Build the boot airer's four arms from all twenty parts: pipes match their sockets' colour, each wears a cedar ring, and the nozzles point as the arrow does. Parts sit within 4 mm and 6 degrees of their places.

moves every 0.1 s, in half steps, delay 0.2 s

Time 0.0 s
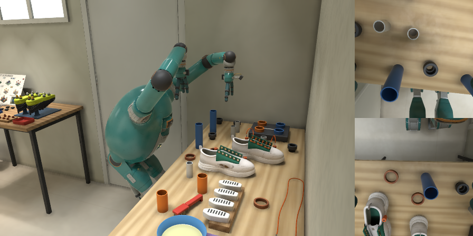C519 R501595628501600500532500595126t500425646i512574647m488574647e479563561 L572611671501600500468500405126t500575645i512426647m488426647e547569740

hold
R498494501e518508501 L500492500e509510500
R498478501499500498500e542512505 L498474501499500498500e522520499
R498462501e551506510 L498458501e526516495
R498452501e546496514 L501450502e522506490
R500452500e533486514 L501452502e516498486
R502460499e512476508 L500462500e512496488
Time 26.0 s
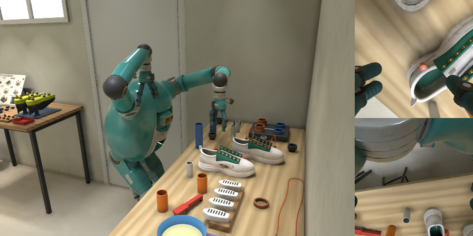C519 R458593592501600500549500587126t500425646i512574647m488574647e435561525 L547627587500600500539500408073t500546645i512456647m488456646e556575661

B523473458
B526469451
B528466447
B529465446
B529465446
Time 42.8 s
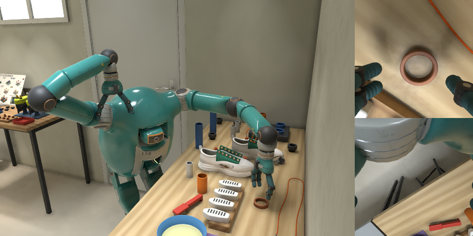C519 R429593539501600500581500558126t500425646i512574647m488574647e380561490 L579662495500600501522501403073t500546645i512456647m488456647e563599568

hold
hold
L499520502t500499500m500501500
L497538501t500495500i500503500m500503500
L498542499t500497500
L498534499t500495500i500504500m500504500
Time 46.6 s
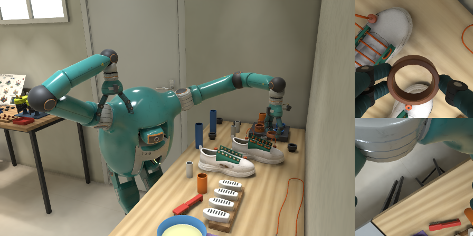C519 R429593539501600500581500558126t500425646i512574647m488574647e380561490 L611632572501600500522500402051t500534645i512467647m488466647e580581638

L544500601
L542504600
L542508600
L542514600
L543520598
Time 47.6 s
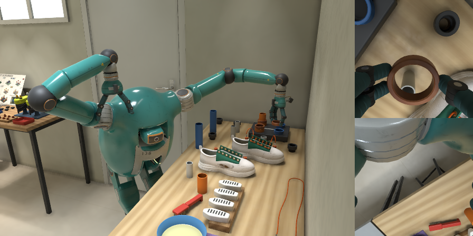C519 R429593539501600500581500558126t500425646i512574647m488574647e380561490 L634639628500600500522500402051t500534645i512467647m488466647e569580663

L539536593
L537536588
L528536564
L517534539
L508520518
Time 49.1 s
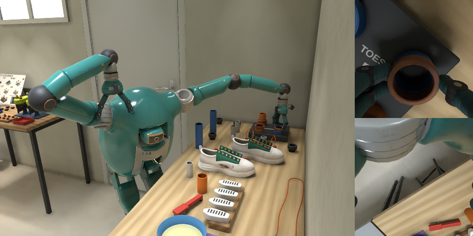C519 R429593539501600500581500558126t500425646i512574647m488574647e380561490 L648658655499600501522501403051t500534645i512467647m488466647e575587656

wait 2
Lt500493499i500505499m500506499
Lt500499500i500500501m500500501
Lt500502500i500498500m500498500
Lt500503500i500497500m500497500
Lt500504500i500496500m500497500
L500498500t500508500i500492500m500493500
L498474499t500508500i500491500m500492500
L494448494
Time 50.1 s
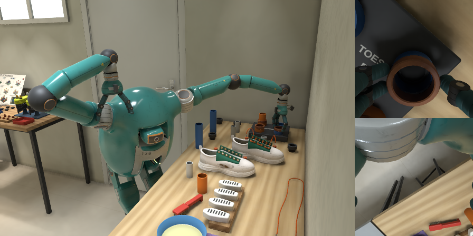C519 R429593539501600500581500558126t500425646i512574647m488574647e380561490 L648659655499600500523501403057t500538645i512464647m488463647e575587656

L481430477
L464422459
L448436443
L436454431
L431464426
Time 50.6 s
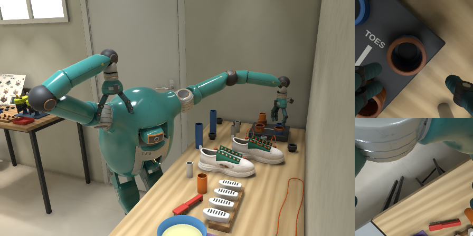C519 R429593539501600500581500558126t500425646i512574647m488574647e380561490 L644645650499600500523501403072t500545645i512456647m488456647e570581662

L430466425e476490526
L430468425e485496519
L431470424500502500500e489496512
L429474423e495496504
L426482423e501500498
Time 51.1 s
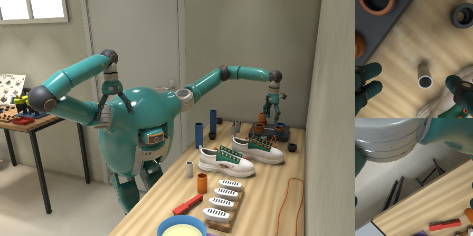C519 R429593539501600500581500558126t500425646i512574647m488574647e380561490 L625634631499600501523501403073t500545645i512456647m488456647e563577671

L429486423
L427494422
L427500422
L427504422
L427506422
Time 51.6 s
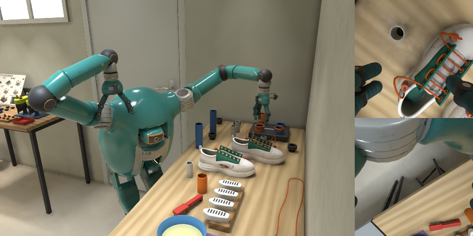C519 R429593539501600500581500558126t500425646i512574647m488574647e380561490 L607629611500600501522501402073t500545645i512456647m488456647e563576670

L427506422
L427506422
L427506422
L429506423
L429506423e535514426
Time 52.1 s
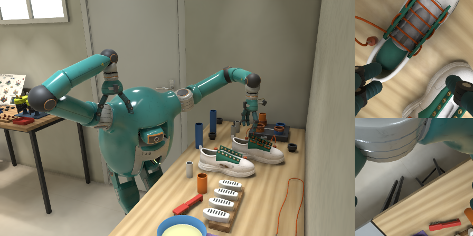C519 R429593539501600500581500558126t500425646i512574647m488574647e380561490 L585630587500600501522501402073t500545645i512456647m488456647e571578660

L427508422e531508417
L427510422
L427510422
L429510423
L428510420
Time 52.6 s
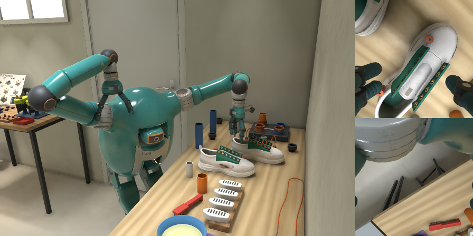C519 R429593539501600500581500558126t500425646i512574647m488574647e380561490 L565632566500600501522501402073t500545645i512456647m488456647e580581638

L427512422
L429514423e492508397
L429518423e482504398
L429524423
L430528425
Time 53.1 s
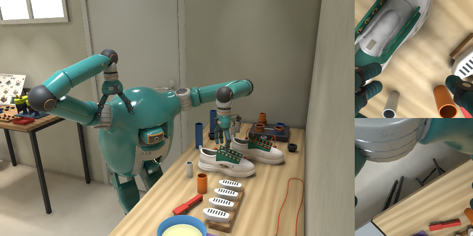C519 R429593539501600500581500558126t500425646i512574647m488574647e380561490 L544636544500600501522501402073t500545645i512456647m488456647e581585608

L433534427
L439536433
L453536450
L468528468
L486516485
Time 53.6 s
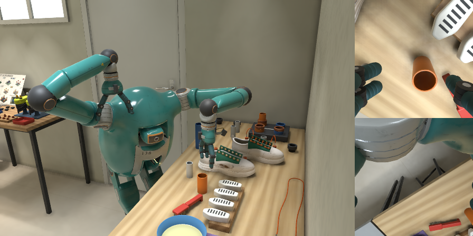C519 R429593539501600500581500558126t500425646i512574647m488574647e380561490 L526644524500600501522501402073t500545645i512456647m488456647e572590582

hold
hold
L500500500
L500502500t500496500i500504500m500504500
L500516500t500494500i500506500m500506500
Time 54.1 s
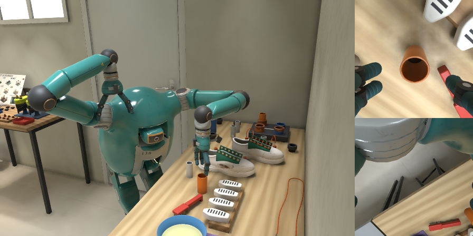C519 R429593539501600500581500558126t500425646i512574647m488574647e380561490 L521648519500600501522500402073t500545645i512456647m488456647e569592577

L499532502t500496500i500503500m500503500
L497542501t500497500i500503500m500503500
L500544500500498500500t500495500i500505500m500505500
L500540500
L500534500t500495500i500505500m500505500
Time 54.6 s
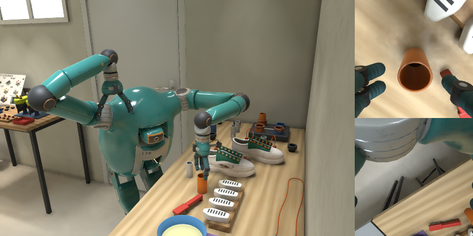C519 R429593539501600500581500558126t500425646i512574647m488574647e380561490 L521655519500600501522500402064t500541645i512460647m488460647e569595576

L499518502t500496500
Lt500491499i500507499m500507499
L500500500t500499500i500501500m500501500
Lt500502500
Lt500501500i500501500m500501500
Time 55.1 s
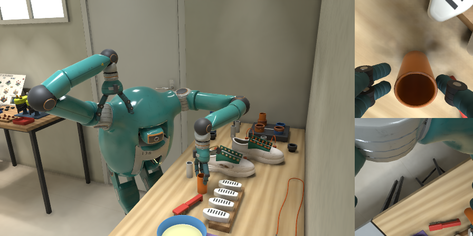C519 R429593539501600500581500558126t500425646i512574647m488574647e380561490 L521661519500600500523500403047t500532645i512467646m488467646e569599576

Lt500495500i500505500m500505500
Lt500495500
Lt500495500i500505500m500505500
Lt500495500i500505500m500505500
Lt500495500i500505500m500505500
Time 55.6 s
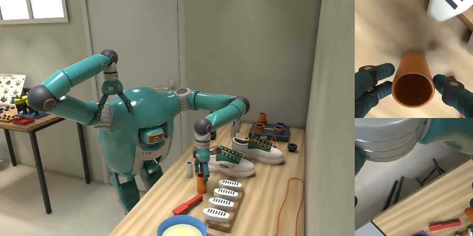C519 R429593539501600500581500558126t500425646i512574647m488574647e380561490 L521661519500600500523500403042t500529645i512471647m488471647e569599576

Lt500501500i500505500m500500499
Lt500497499i500502499m500503499
Lt500492497i500505498m500506498
L502484501t500486496i500507498m500509498
L502460504t500490498i500506499m500507499e503472506
L512438519t500491498
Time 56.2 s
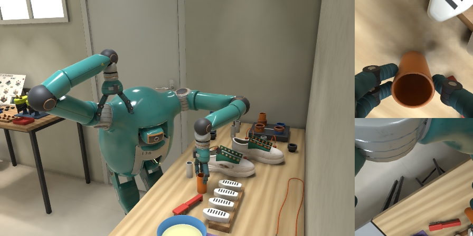C519 R429593539501600500581500558126t500425646i512574647m488574647e380561490 L521661519500600501523501403037t500528645i512474646m488473646e569599576

L525424537
L536420550i500507498m500508498
L542424560
L542426563t500490497i500508498m500509498
L544428564t500488497i500509498m500510498
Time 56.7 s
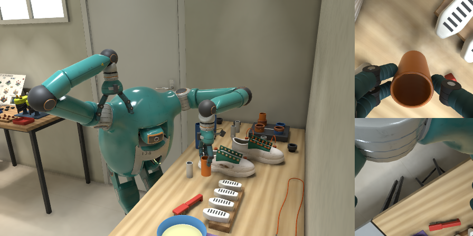C519 R429593539501600500581500558126t500425646i512574647m488574647e380561490 L527642528500600500523500403036t500527645i512474647m488473647e573590584

L546434568t500487496
L550442574
L552454578501502498500e512476596
L555466582i500510497m500511497e504478601
L557476586
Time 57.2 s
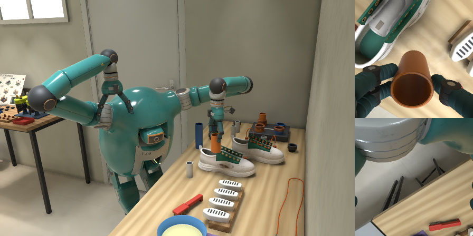C519 R429593539501600500581500558126t500425646i512574647m488574647e380561490 L539625545500600500523500403036t500526645i512474646m488473647e580581607

L557482586
L557488586
L559490587
L558492588
L558494588
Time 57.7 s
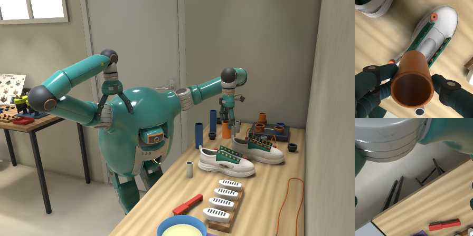C519 R429593539501600500581500558126t500425646i512574647m488574647e380561490 L554619569500600500522500402036t500526645i512475646m488473646e579578637

L558498588
L559500587
L559502587e446498575
L559504587e448504567
L559506587501500498500
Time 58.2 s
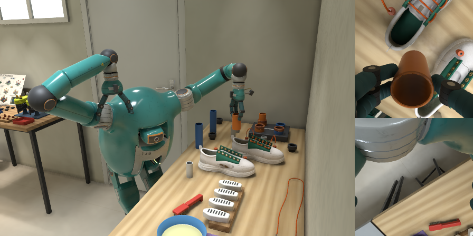C519 R429593539501600500581500558126t500425646i512574647m488574647e380561490 L573618596500600500522500402036t500526645i512475646m488473646e566576666

L558508588
L559510587
L559512587
L557518586e468506528
L557522586e476510521
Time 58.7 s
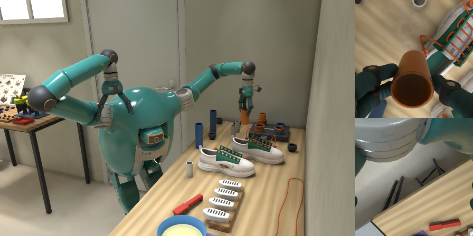C519 R429593539501600500581500558126t500425646i512574647m488574647e380561490 L589620620500600500522500402036t500526645i512475646m488473646e552576682

L558524584e479506516
L558526584e485504510
L557526586e492504507
L557528586e498504503
L555528582e505504499
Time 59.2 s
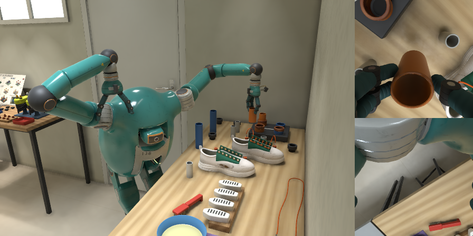C519 R429593539501600500581500558126t500425646i512574647m488574647e380561490 L605627644500600500522500402036t500526645i512475646m488473646e545578687

L554526579e510506494
L546524568
L534522549
L519514527
L507506508
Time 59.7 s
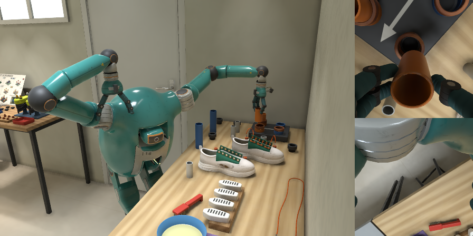C519 R429593539501600500581500558126t500425646i512574647m488574647e380562490 L619635665500600500522500402036t500526645i512475646m488473646e547579686

hold
hold
L500502500
L505512499501500503500
L509524496501500505500
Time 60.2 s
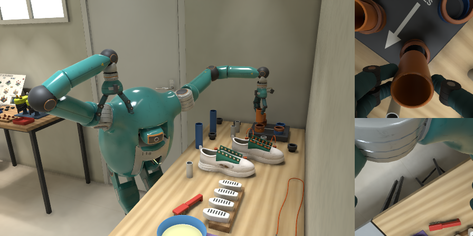C519 R429593539501600500581500558126t500425646i512574647m488574647e380561490 L620636667500600500522500402036t500526645i512475646m488473646e548579686

L507528495
L504524498
L500522500
L498522499
L498522499
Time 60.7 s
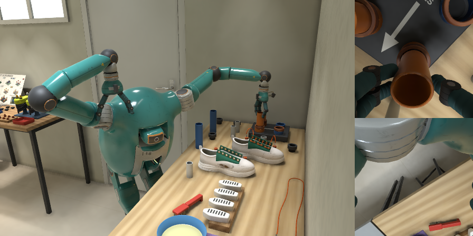C519 R429593539501600500581500558126t500425646i512574647m488574647e380561490 L622642667498600501522502402036t500526645i512475646m488473646e551580684

L500522500e502512504
L500524500e501510503
L500524500
L500524500
L500520500
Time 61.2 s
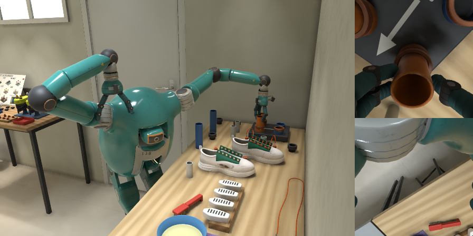C519 R429593539501600500581500558126t500425646i512574647m488574647e380561490 L622649667498600501522502402036t500526645i512475646m488473646e551581684

L500512500
hold
hold
L500502500500498500500t500494499i500505499m500505499
Lt500499500i500501500m500501500
Lt500502500i500499500m500499500
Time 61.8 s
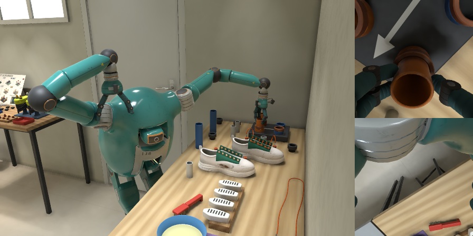C519 R429593539501600500581500558126t500425646i512574647m488574647e380561490 L622652667498600501522502402036t500526645i512475646m488473646e551582684

Lt500503500i500497500m500497500
Lt500504500i500496500m500496500
L500496500t500508500i500491500m500492500
L500476500t500508500i500491500
L498452499
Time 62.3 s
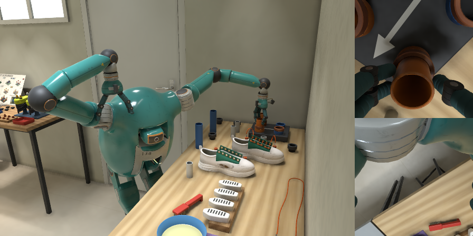C519 R429593539501600500581500558126t500425646i512574647m488574647e380561490 L622652667498600501523502403043t500530645i512471646m488469647e551582684

L492430491
L480420479e486492508
L461430459500502500500e478496515
L448450443e475494516
L436472434500500500500e473494515
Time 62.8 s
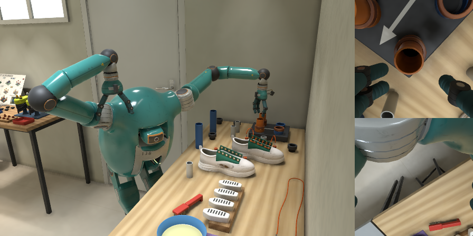C519 R429593539501600500581500558126t500425646i512574647m488574647e380561490 L618636663498600501523501403057t500537645i512463646m488464646e549579685

L432486429e477498512
L430492428e482500511
L431494426498500499500e489498507
L431494426e494498503
L431494426e501498498
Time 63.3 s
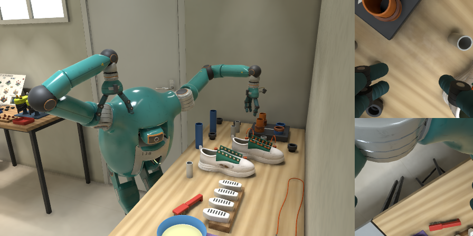C519 R429593539501600500581500558126t500425646i512574647m488574647e380561490 L601629644500600501522501403057t500537645i512463646m488464646e542578689

L434494430e507498495
L438494435e514498492
L449496448e514500492
L463498463
L481498480498500499500
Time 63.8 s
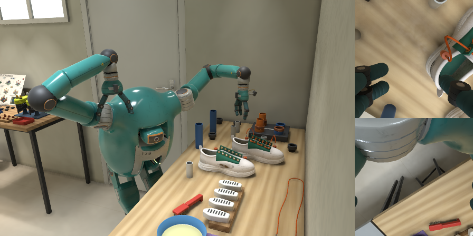C519 R429593539501600500581500558126t500425646i512574647m488574647e380561490 L583628625500600501522501402057t500537645i512463646m488464646e543578688

hold
hold
hold
hold
B500501505
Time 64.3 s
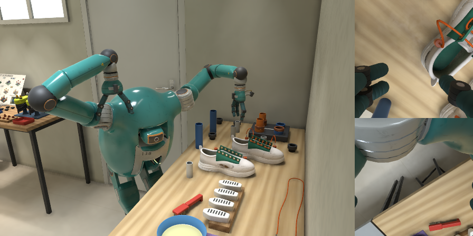C519 R429593539501600500581500558126t500425646i512574647m488574647e380561490 L579627622501600500522500403057t500537645i512463646m488464646e545577687

B500501513
B500502522
B500503531
B500504540
B501505548
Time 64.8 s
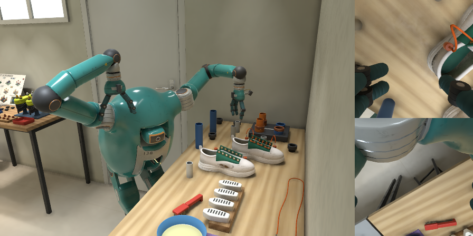C519 R433593539501600500579500562126t500425646i512574647m488574647e385561488 L579627628501600500527500404057t500537645i512463646m488464646e542577691

B501506555
B501506561
B500507567
L500500500 B500507572
B500508575
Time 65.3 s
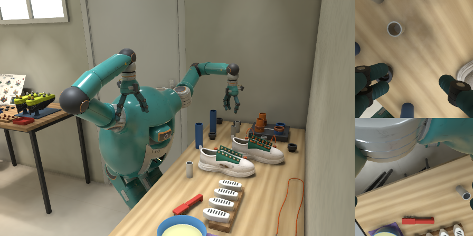C519 R450593539501600500564500577126t500425646i512574647m488574647e411561480 L574627657501600500546500411057t500537645i512463646m488464646e526578710

B501508578
B501508579
B500508580
B500508579
B501508578
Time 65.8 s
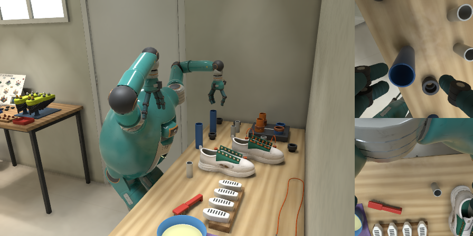C519 R472593547501600500539500592126t500425646i512574647m488574647e452561478 L556627696501600500570500429057t500537645i512463646m488464646e496578732

B501508575
B500507571
B500506567
B500506561
B501506554
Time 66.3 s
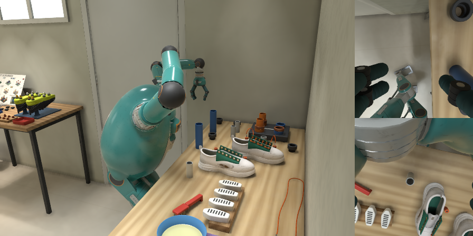C519 R490593559500600500514500599126t500425646i512574647m488574647e491561489 L532627724500600500586500450057t500537645i512463646m488464646e460578744

B501505547
B500504539
B500503531
B500502522
B500501513
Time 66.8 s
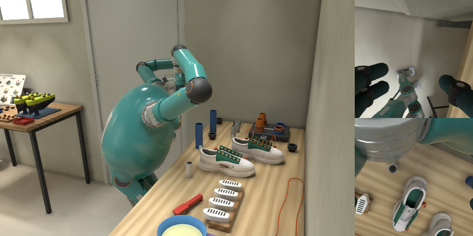C519 R501593571501600500492500600126t500425646i512574647m488574647e516561502 L507627742500600500595500469057t500537645i512463646m488464646e434578746

hold
hold
R510510478500502500500t500501500i500499500m500499500 B500500500
R522520456500506498500t500510500i500490500m500490500
R535528436500510498500t500512500i500488500m500488500
